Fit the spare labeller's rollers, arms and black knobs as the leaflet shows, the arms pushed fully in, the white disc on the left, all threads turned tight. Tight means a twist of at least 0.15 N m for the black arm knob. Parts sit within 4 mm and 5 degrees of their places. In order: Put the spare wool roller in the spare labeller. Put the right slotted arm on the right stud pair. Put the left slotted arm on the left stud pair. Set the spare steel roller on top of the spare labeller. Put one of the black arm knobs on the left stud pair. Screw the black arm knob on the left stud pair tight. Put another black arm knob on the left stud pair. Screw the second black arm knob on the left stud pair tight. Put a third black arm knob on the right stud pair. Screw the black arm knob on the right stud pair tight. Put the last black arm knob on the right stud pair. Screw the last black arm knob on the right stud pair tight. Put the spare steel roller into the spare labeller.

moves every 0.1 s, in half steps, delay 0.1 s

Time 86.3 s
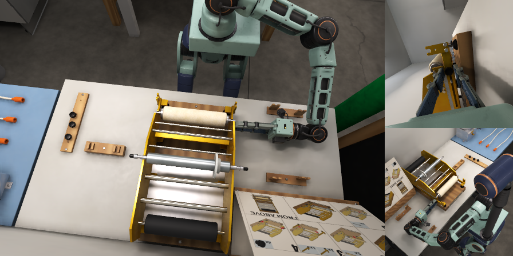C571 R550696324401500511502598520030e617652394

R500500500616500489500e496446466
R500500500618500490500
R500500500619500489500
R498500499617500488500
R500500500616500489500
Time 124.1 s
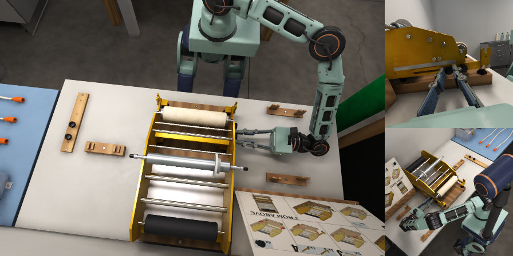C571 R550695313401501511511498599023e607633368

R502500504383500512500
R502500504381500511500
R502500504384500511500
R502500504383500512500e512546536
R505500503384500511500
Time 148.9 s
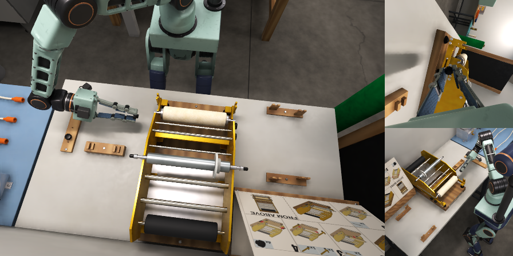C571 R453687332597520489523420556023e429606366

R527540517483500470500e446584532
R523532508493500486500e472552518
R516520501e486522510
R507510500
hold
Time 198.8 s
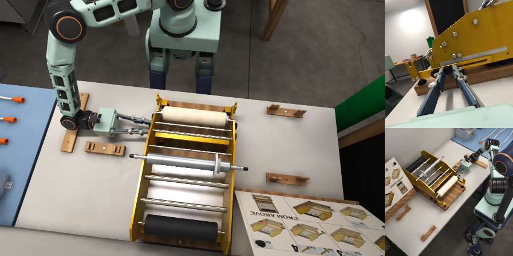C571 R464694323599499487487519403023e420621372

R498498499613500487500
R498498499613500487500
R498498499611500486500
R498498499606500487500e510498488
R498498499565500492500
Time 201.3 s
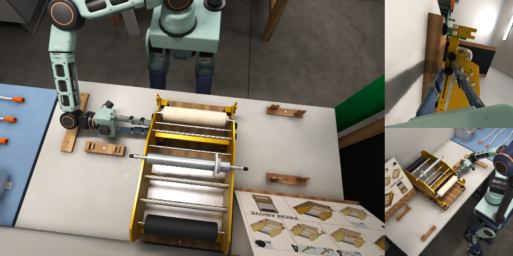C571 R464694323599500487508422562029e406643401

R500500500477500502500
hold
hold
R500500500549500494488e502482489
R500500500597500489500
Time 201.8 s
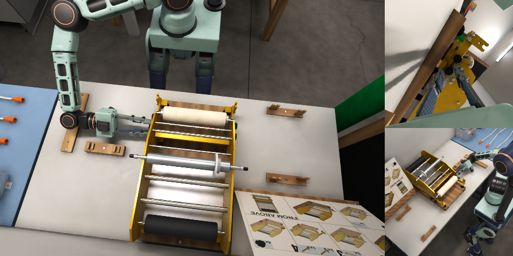C571 R464694323599499487509432573029e406643400

R500500500612500489500
R500500500613500487500
R500500500613500487500
R500500500612500489500
R500500500613500487490e517466463
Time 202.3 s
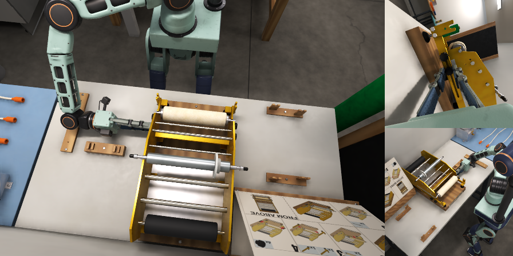C571 R464694323599499487496403476023e410630389

R498500499613498487500
R498500499615498488500
R498500499613500487500
R498500499612500489500
R498500499613498487500e523480467
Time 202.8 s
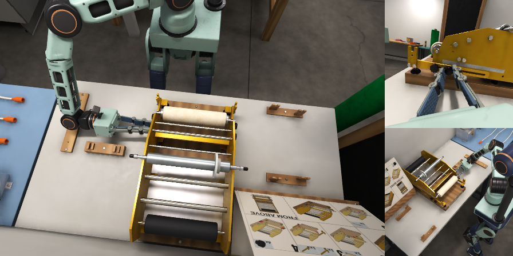C571 R464694323599499487487476404023e416624378

R497500501613500487500
R497500501613500487500
R497500501616498487500
R497498501613498487500
R497498501612500489500
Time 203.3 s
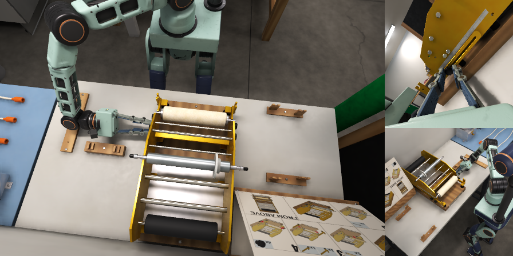C571 R465694323599499487491567427023e421621371

R497498501606500487500
R497498501565500492500
R497498501516500498510
R497498501455500504506
R497500501408500510500
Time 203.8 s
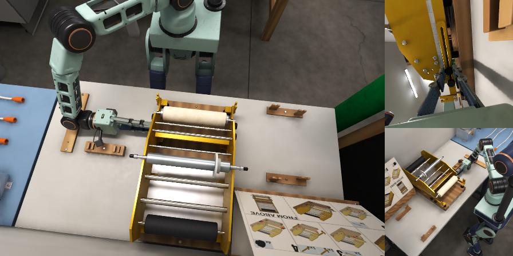C571 R465694323599500487499599488026e426619365

R500502500390500512500
R502502501386500514500e469512537
R502502501386500514500
R499500502389500514500
R500500500387500513500
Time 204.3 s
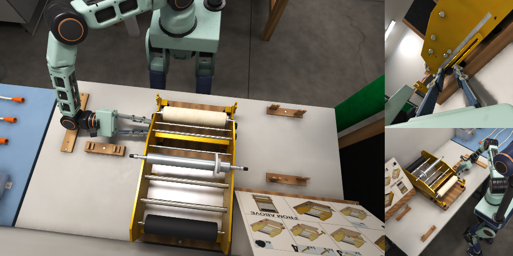C571 R464694323599499487488544411029e419621373

R500500500387500513500
R500500500387500513500
R500500500389500514500
R500500500386500514500e475526546
R500500500387500513500
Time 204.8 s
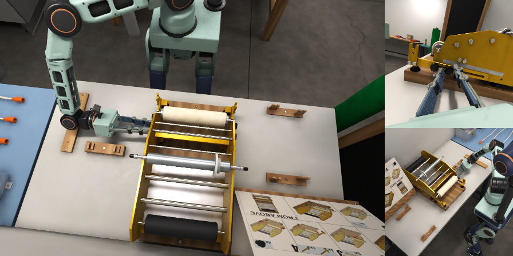C571 R464694323599500487490432427029e411628386

R500500500387500513500
R500500500387500513500
R500500500387500513500
R500500500387500513500
R500500500387500513500
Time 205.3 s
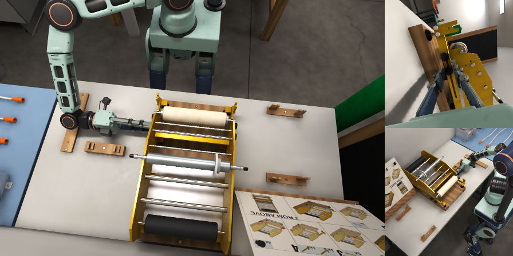C571 R464694323599500487502401515029e408635395

R500500500395500511500
R500500500435500508500
R500500500479500503500
hold
hold
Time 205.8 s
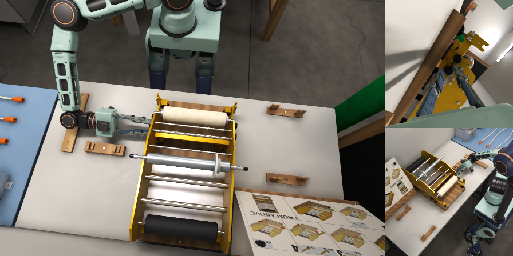C571 R464694323599500487510437577029e406643401

R500500500549500494488e502484489
R500500500597500489500
R500500500613500487500
R500500500613500487500
R500500500613500487500
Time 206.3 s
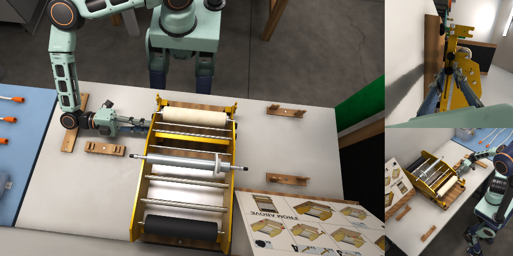C571 R464694323599499487502402519023e408635394

R500500500613500487500
R500500500613500487490
R500500500613500487500e518474461
R500500500615498488500
R500500500613498487500
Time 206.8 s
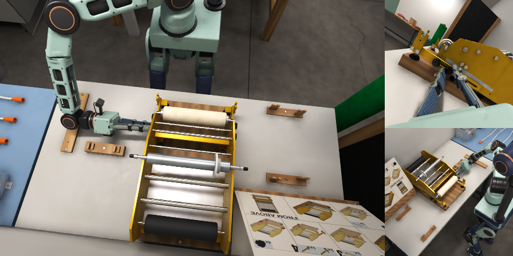C571 R464694323599499487490429430023e412627385

R500500500613500487500
R500500500613498487500
R500500500613498487500
R500498500613498487500
R500498500613498487500e522492469
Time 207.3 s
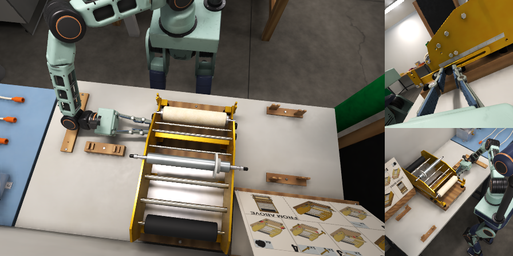C571 R465694323599499487488539409023e420621372

R498498499613498487500
R498498499613500487500
R498498499605500489500
R498498499568500491500
R498498499516500498510
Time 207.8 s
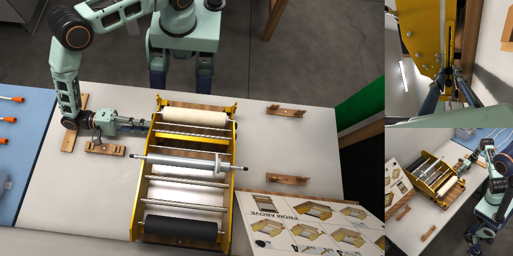C571 R465694323599500487498598479023e425619365

R498498499455500504506
R498500499408500510500
R499502502391500513500
R501500503389500514500
R502500501387500513500
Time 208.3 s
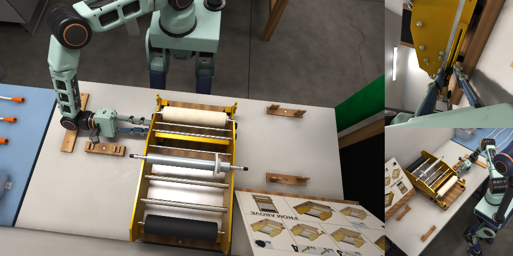C571 R464694323599499487492578438029e422620369

R500502500384500513500
R500502500387500513500
R500500500386500514500e471520541
R500500500389500514500
R499500502387500513500
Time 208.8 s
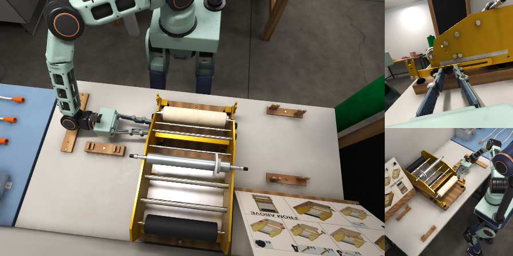C571 R464694323599500487488470406029e414625381

R500500500387500513500
R500500500385500512500
R500500500387500513500
R500502500387500513500
R500500500390500512500
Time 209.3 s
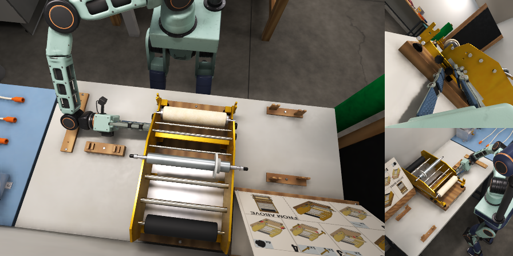C571 R464694323599499487496404473029e410631390

R501500498384500513500e486544548
R502500501387500513500
R500500500394502513500
R500500500434500507500
R500500500477500502500
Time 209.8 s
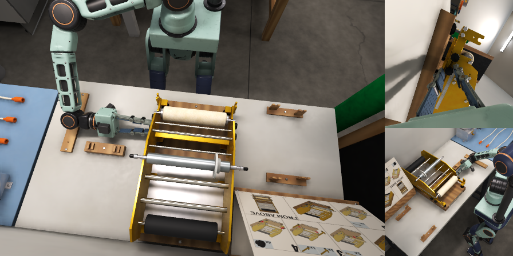C571 R464694323599500487510433574029e406644401

hold
R500500500500500500500
hold
R500500500508500498488
R500500500549500494500
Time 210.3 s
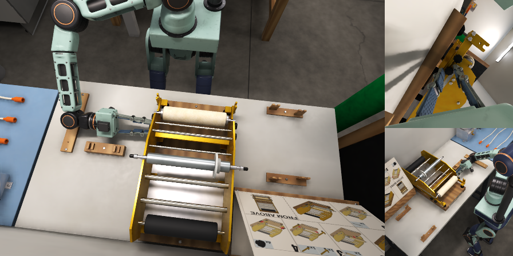C571 R464694323599499487510436576029e406644401

R500500500592500490500
R500500500609500489500
R500500500612500489500
R500500500613500487500
R500500500615500488492
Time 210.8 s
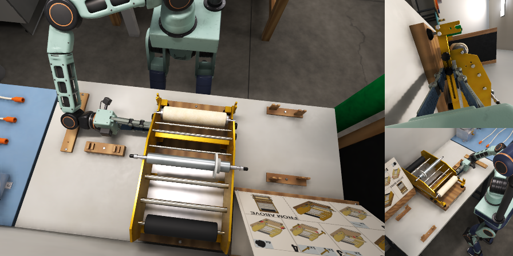C571 R465694323599499487499400498023e408634394

R498500499615498488500e518468461
R498500499613498487500
R498500499610500488500
R498500499612500489500
R498500499613498487500
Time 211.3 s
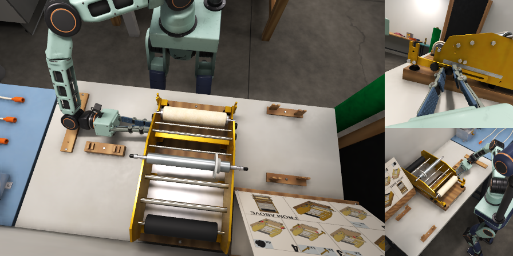C571 R465694323599499487487466407023e415624380

R498500499613498487500
R497500501615498488500
R497500501613498487500
R497500501613498487500
R497500501613498487500
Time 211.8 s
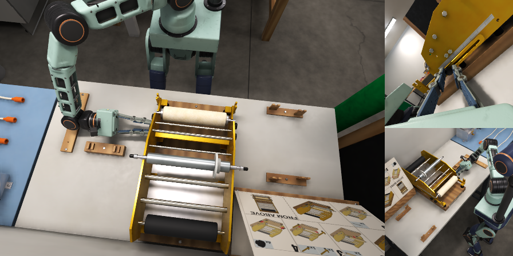C571 R465694323599499487491567426023e422620370

R497498501613500487500e522494474
R497498501603500488500
R497498501566498493500
R497498501516498498510
R497498501455500504506
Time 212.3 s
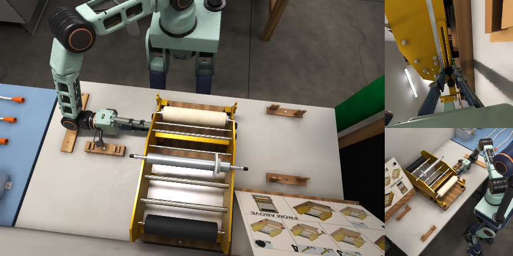C571 R465695323599500487499599488023e426619364

R497498501408500510500
R497500501388500511500
R497500501384500513500
R497500501384500513500
R502500501384500513500
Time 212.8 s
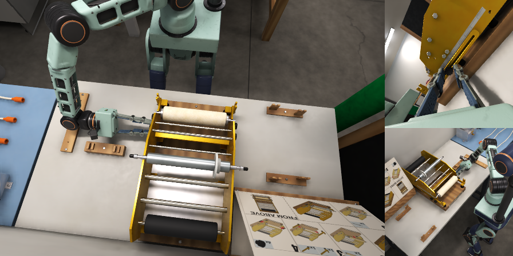C571 R464694323599500487489554416029e421620370

R502500501387500513500
R502500501385500512500
R500502500387500513500e474522540
R500500500386500514500
R499500502387500513500
